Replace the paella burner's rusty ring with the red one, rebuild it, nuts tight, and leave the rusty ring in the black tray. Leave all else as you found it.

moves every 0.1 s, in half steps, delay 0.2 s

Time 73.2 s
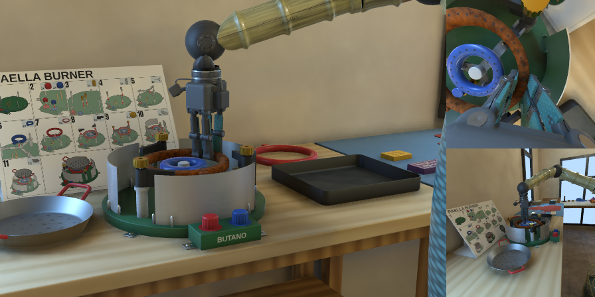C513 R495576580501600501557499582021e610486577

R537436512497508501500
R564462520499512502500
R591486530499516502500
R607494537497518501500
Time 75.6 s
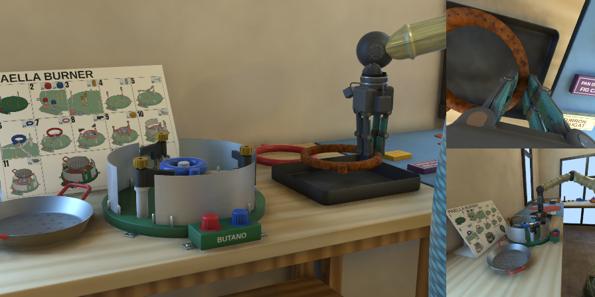C513 R592586613501600500593499536021e701496577

R499496497
hold
R498496499498500503500
hold
hold
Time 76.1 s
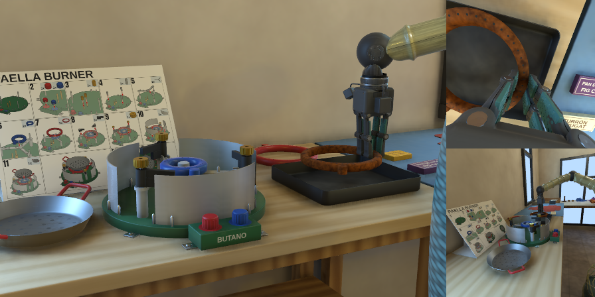C513 R592586613501600500593499536021e701496577

R495512493
R493528487
R494542490
R497544496
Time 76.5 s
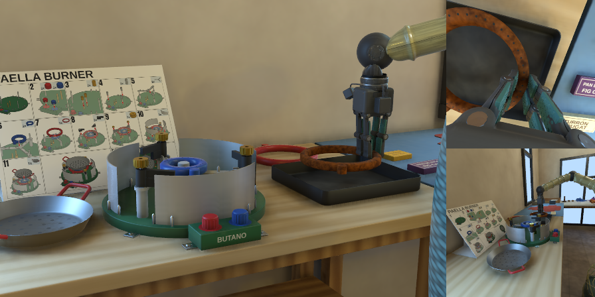C513 R591587612500600500593500536021e701497577

R501534498
R499522497
R499512497
R498508499
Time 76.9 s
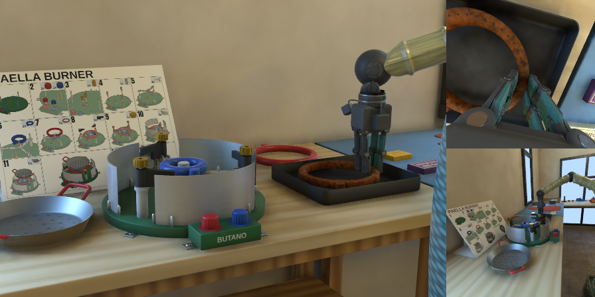C513 R591597611500600500593500536021e699499579

R498504499
hold
hold
hold
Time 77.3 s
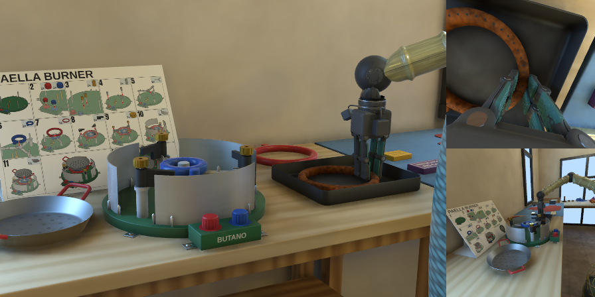C513 R591599611500600500593501536021e699500580

R498500499501500498512
hold
hold
R501498498
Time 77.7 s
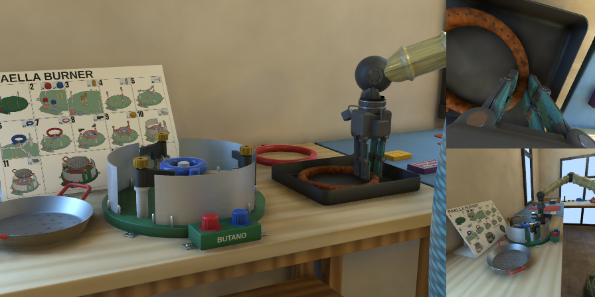C513 R591599611500600500593500536025e699500580

R501488498
R501472498
R498448499
R495422502
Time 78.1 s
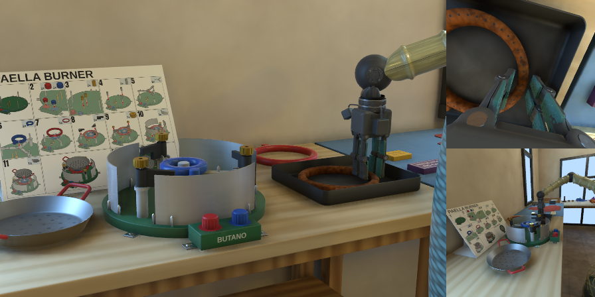C513 R591598611500600500593500536033e699500579

R483422509500496500500
R465440522500490500500
R442466538498482499500
R417486554498474499500
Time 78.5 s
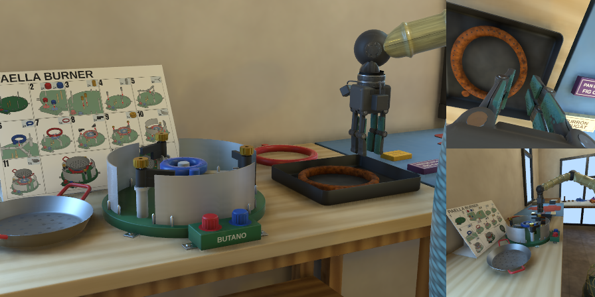C513 R588583612500600500593500538033e700495577

R402498564500470500500
R396500567502468501500
R393500568502466501500
R392500570502466501500
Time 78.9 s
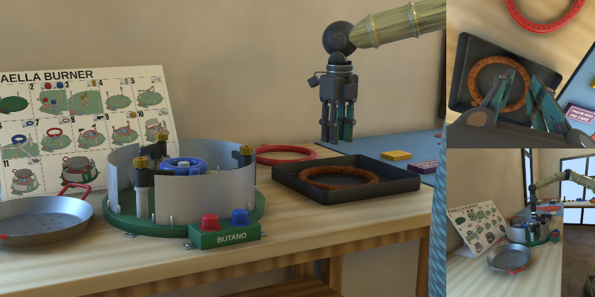C513 R571580625500600499583500555033e682492582

R394502571502466501500
R397500568502468501500
R409502559503472502500
R428504547503478502500
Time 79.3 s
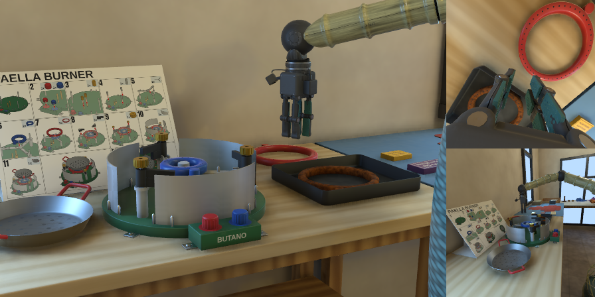C513 R548580640501600499567501574033e655495588

R453510531502484501500
R477520517
R493520508
R499510502
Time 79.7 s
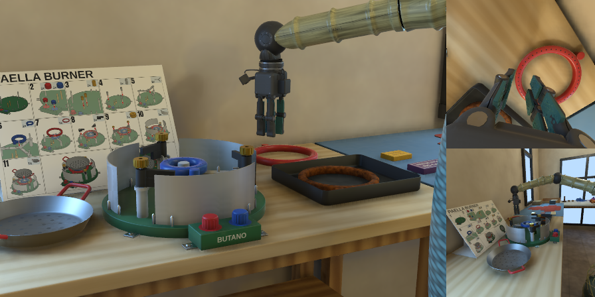C513 R534581649500600499555501583033e636502589

R500502500502500501500
hold
hold
hold
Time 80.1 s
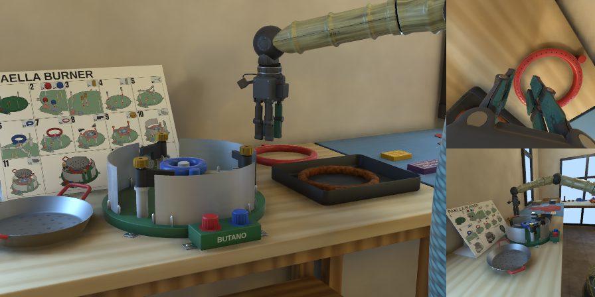C513 R534584649500600500555500583033e635503590

hold
R499518497
R500540496500502500500
R499558497500504500500
R498562499
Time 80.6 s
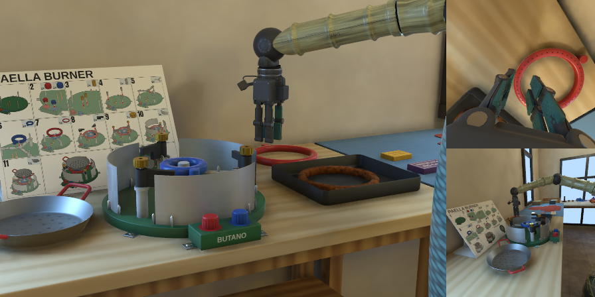C513 R534588649500600500556500583033e635505590

R499554497
R499540497
R500518500
R500506500
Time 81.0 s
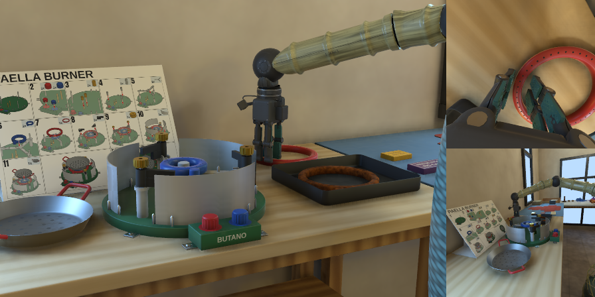C513 R534599649500600500557500582033e634509592

hold
hold
R501498498500500500467
hold
hold
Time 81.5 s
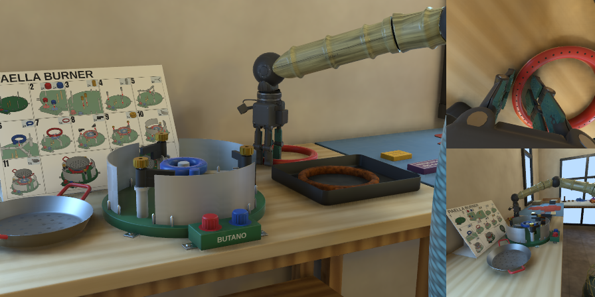C513 R534600649500600500557500582033e634510592

hold
R498498499
R498488499
R498474499
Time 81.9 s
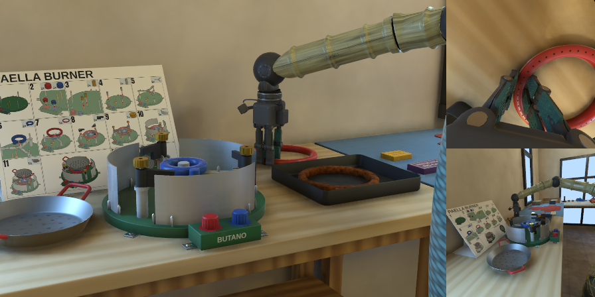C513 R534600649500600500557500582021e634510592

R500452500
R500432500
R500404500
R499384497
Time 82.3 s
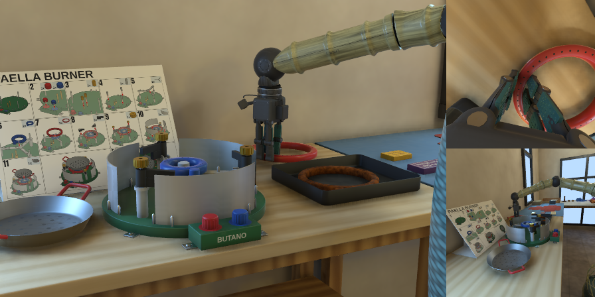C513 R534596649499600499557502582021e635509592

R499376486504492497500
R496382470504482497500
R494406449501466498500
R496434426501450498500
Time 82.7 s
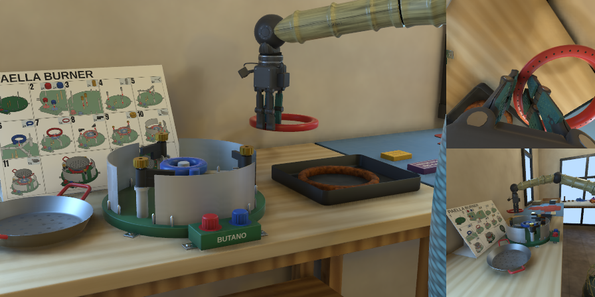C513 R534573648499600499555501583021e637499588

R494464409501438498500
R489486397501430498500
R481496402501424498500
R477500414501424498500
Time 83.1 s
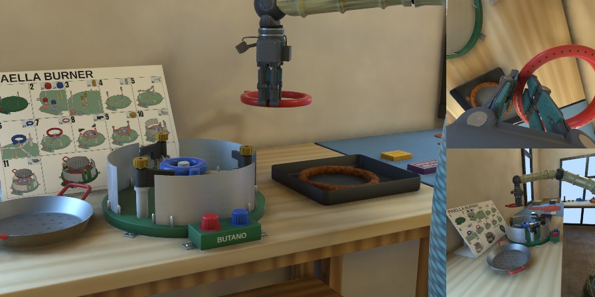C513 R533559634500600500523500597021e642491586

R472500427500424500500
R467500436500424500500
R464498445500426500500
R460496452502426501500
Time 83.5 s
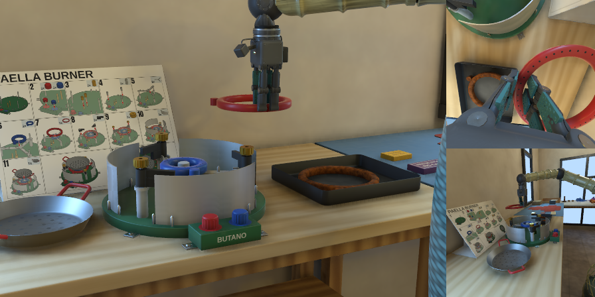C513 R528558615500600500466501594021e644491586

R457498458502426501500
R457500458502424501500
R457498458502424501500
R459496459501426503500
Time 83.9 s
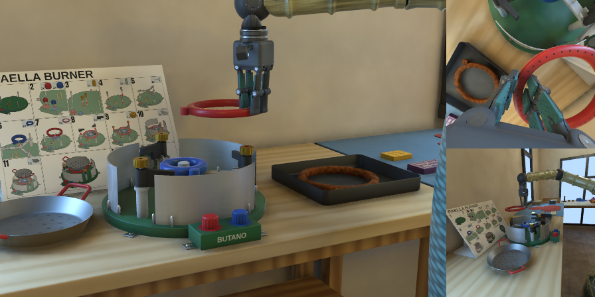C513 R520558604501600499420501560021e637493586

R459496459501426503500
R459496459501426503500
R459498459501426503500
R459498459501426503500
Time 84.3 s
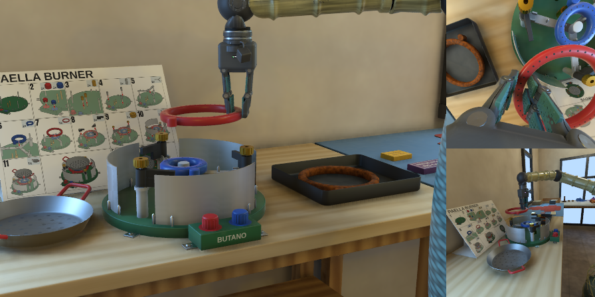C513 R511558595501600500400501506021e629496586

R459496459499424502500
R459498459499426502500
R462510462499434502500
R468524468499444502500
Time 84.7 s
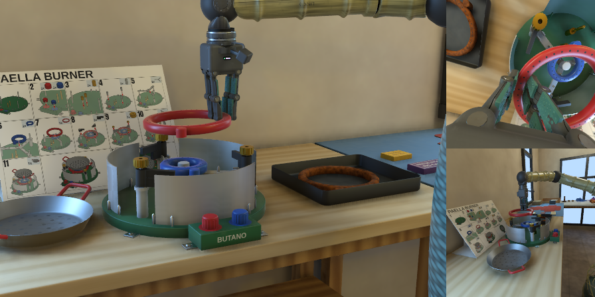C513 R502558586501600500413501451021e621499586

R480546479498462503500
R490560490498482503500
R499554497
R501538498
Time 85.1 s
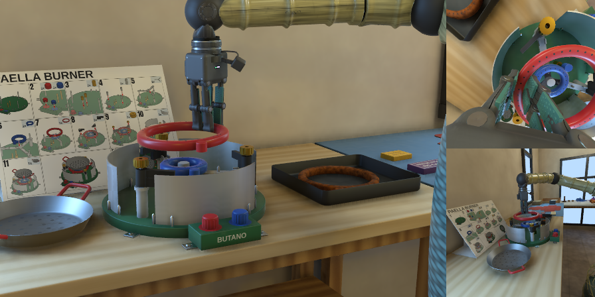C513 R495564580501600501441501419021e614504585

R501516498
hold
hold
hold
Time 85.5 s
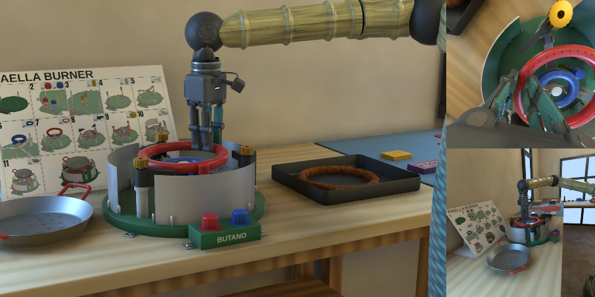C513 R495574579501600501443501418021e613508587

hold
R500506500496500503500
R502516501495502504500
R502520501
R501516498
R499512497
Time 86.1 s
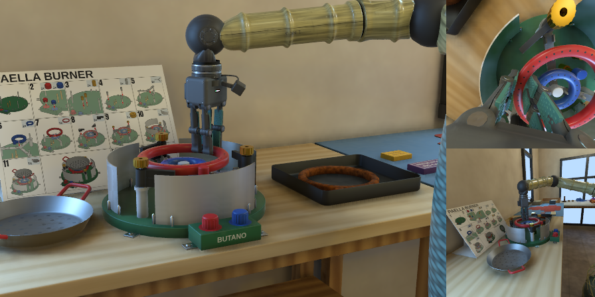C513 R495576580499600500442500418021e614509587

R499512497
hold
R500502500
hold
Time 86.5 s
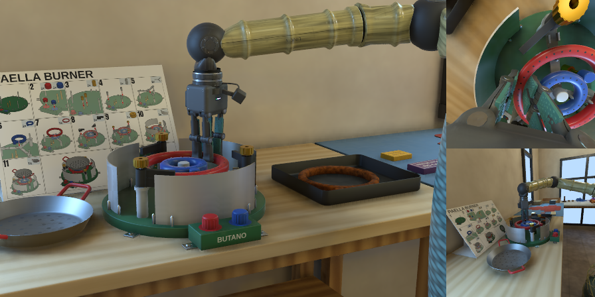C513 R495580580499600499442499419021e614511588

hold
hold
R501502498501500498512
hold
hold
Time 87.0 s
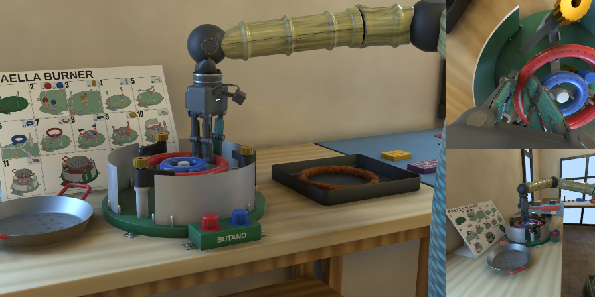C513 R495580580499600499442498419021e614511588

R500498500
R500496500
R498480499
R498460499
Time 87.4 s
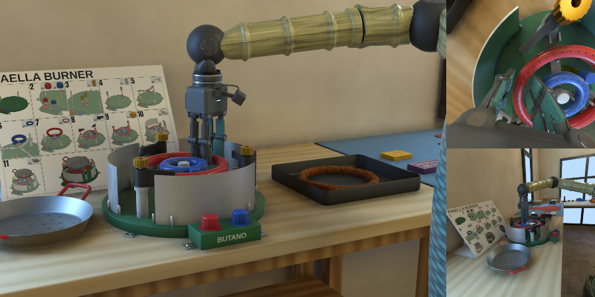C513 R495580580500600499442499419033e614511588

R498434499502502501500
R497418501502506501500
R484426500500522500500
R469448501498542499500
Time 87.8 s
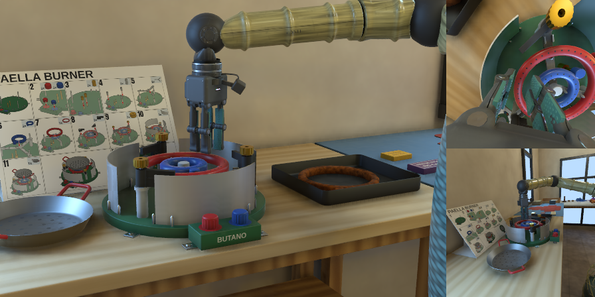C513 R495572580499600500441499419033e614507587

R457476503500560500500
R450492504501570498500
R447498505501574498500
R444500505500576500500
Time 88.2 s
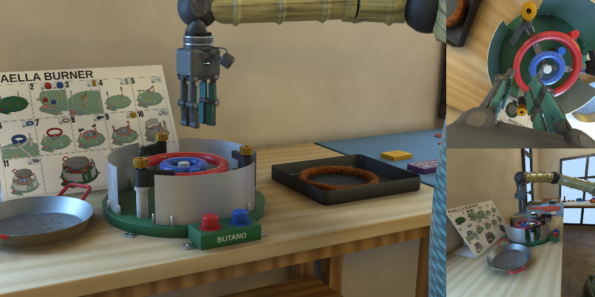C513 R488560580499600500417499444033e606500581

R446500506502576501500
R447500505502576501500
R445500504502576501500
R447502505502574501500
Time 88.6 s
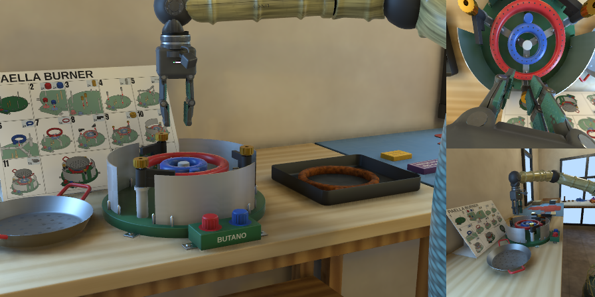C513 R476560582500600500400500498033e594498575

R451512505500568500500
R461526503500558500500
R476550502502538501500
R488564500502518501500
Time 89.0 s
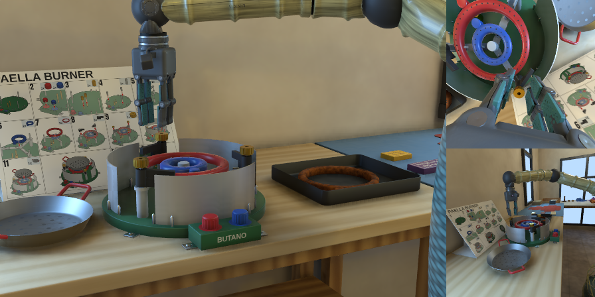C513 R466561583501600500410501544033e585499570

R497556501
R500538500
R500518500
hold
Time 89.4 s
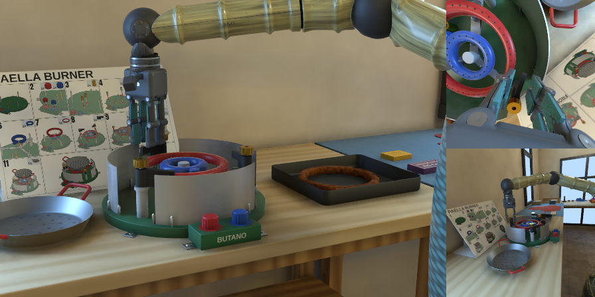C513 R463573583501600500420501560033e581504569

hold
hold
hold
R499500497500500500467
hold
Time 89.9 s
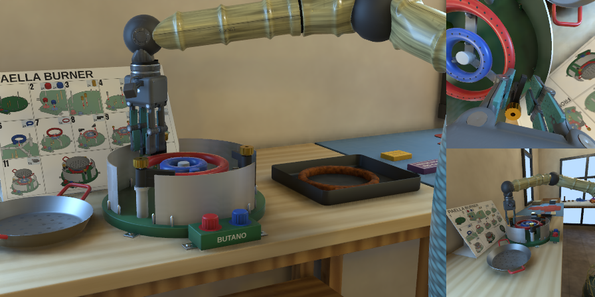C513 R462575583500600500420500560033e581505570

R500500500
hold
R500498500
R500494500
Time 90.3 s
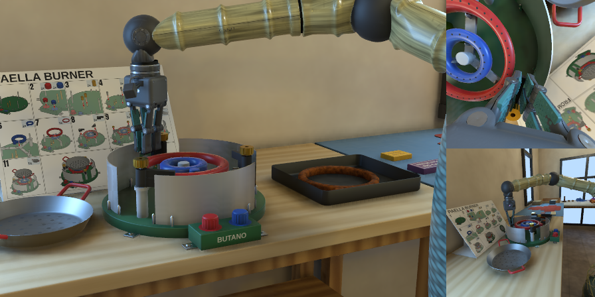C513 R462575583500600500420500560009e581505570

R500490500
R504488497500492500500
R506490497500484500500
R507490495500480500500
R507488495502480501500
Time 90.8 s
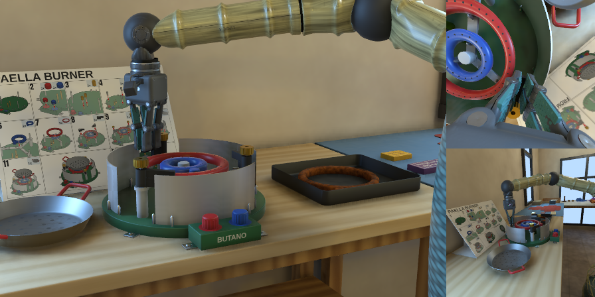C513 R463574583500600500419500558009e581505570

R507490495503480499500
R507490495503482499500
R504496497501488498500
R500500500
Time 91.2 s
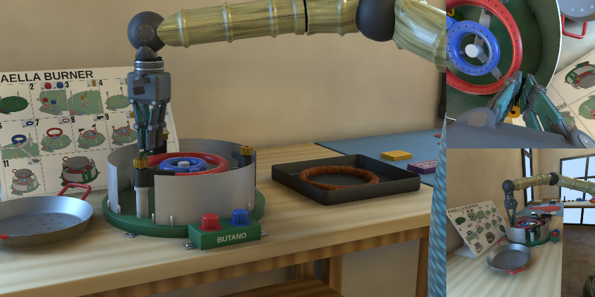C513 R464573582500600499411500545009e583504571

hold
hold
R506498497502486501500
R510498494502472501500
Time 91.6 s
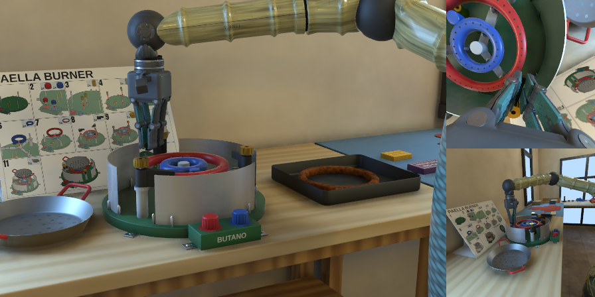C513 R465573582500600499409501540009e583505572

R514496496500466500500
R515498497500462500500
R515498497500462500500
R514496499501462498500
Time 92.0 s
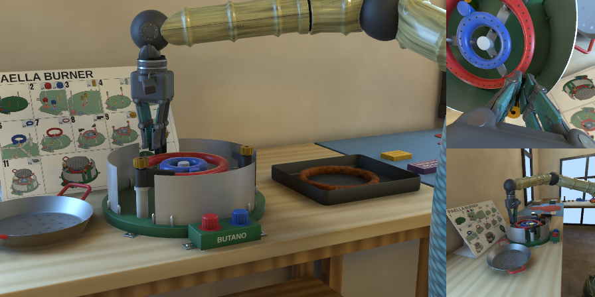C513 R466572581500600500403500525009e586505573

R516496500501460498500
R516498500500460500500
R515498502500462500500
R514500503500462500500
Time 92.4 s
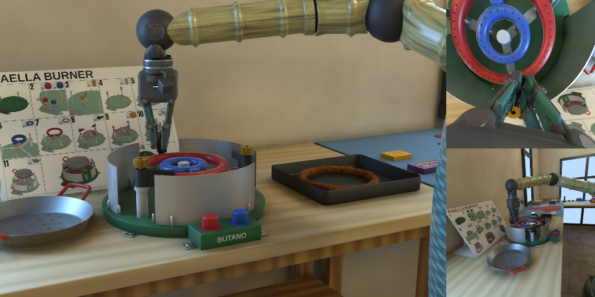C513 R470572581500600500400500491009e590506576

R512498502501466498500
R510498503501472498500
R506500501500480500500
R504500500500488500500
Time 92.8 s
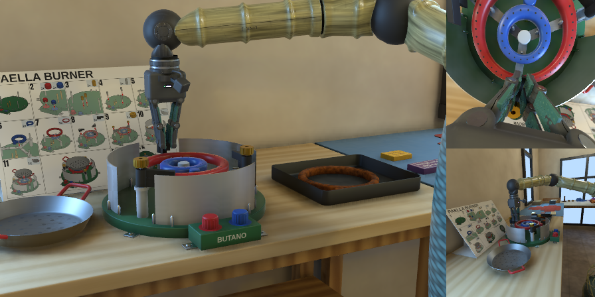C513 R473572581500600500405500468009e592507578

R502504501502494501500
R500506500
R500508500
R500506500
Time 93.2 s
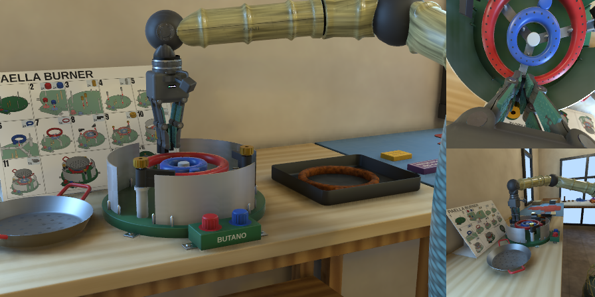C513 R474573582500600500409500458009e593508578

R500506500500500500500
R500504500
hold
hold
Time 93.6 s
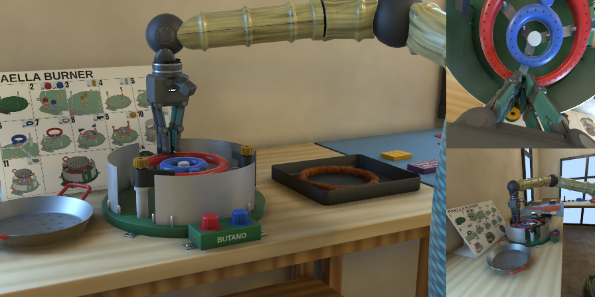C513 R474575582500600500409500458009e593508579

R500500500500500500521
hold
hold
hold
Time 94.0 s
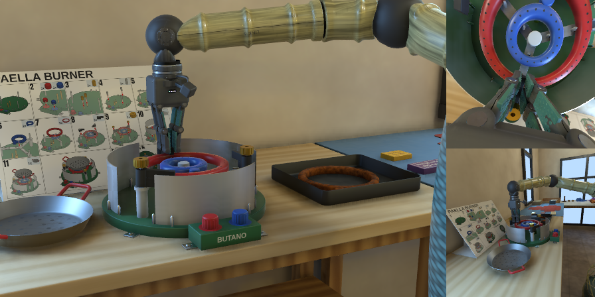C513 R474575582500600500409500458023e593509579

R500498500
R495488509
R491478520
R493480524
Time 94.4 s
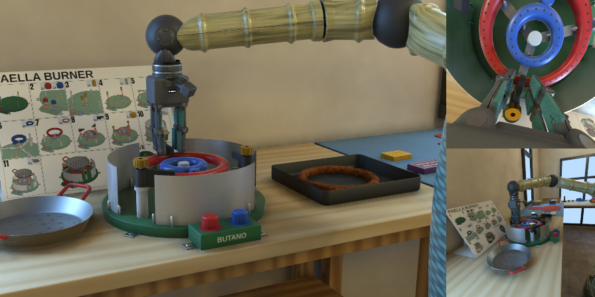C513 R474575582500600500409500458031e593508578

R498488524
R492494535
R483498546
R479498554
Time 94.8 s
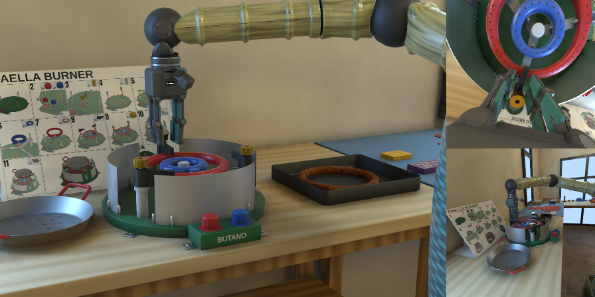C513 R472571587500600500410500457031e591509578

R479500550
R478500527
R483500502
R497500473
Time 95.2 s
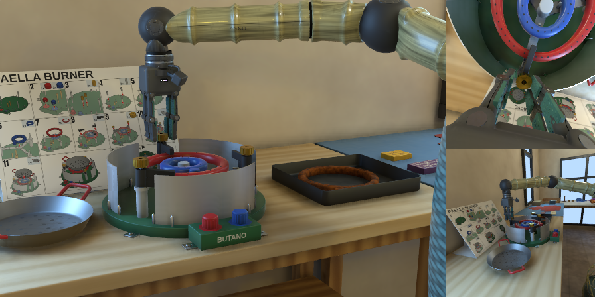C513 R468571597500600499410500457031e585512575

R511498456
R519498446
R520500445
R521500466
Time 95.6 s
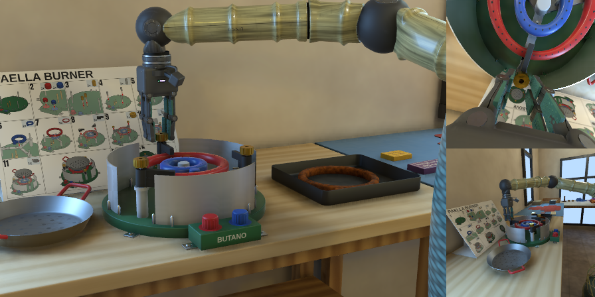C513 R468571592500600500409500458031e588510576

R517498494
R504498525
R489500544
R480500553
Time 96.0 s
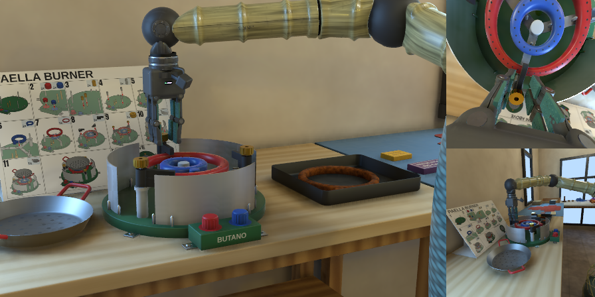C513 R472571587500600500410500457031e591509578

R478500552
R479500529
R483500502
R494500469
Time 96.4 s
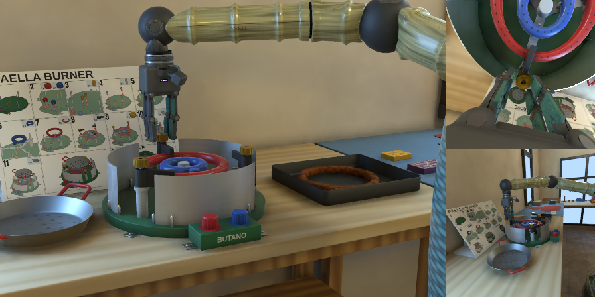C513 R468571597500600499410500457031e585512575

R510500453
R520498445
R520498447
R519498470
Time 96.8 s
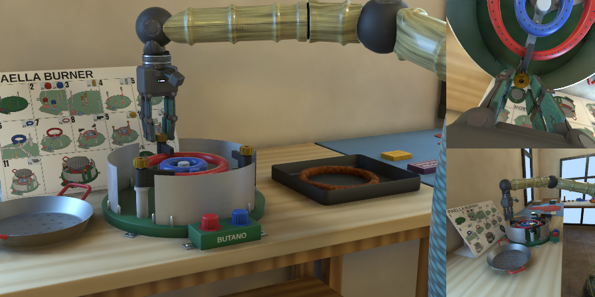C513 R468571593500600500409500458031e586511575

R516498495
R504498525
R489500544
R480500553
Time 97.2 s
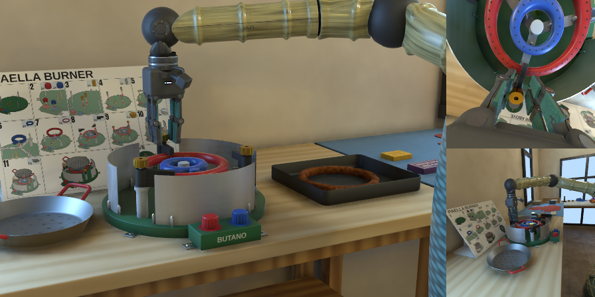C513 R472571587500600500409500457031e591509578

R479500550
R480500528
R483500502
R495500472
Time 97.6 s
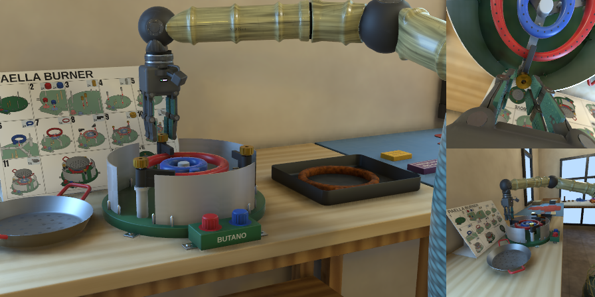C513 R468571596500600499410500457031e586512576

R510500453
R520498445
R522498448
R519498470
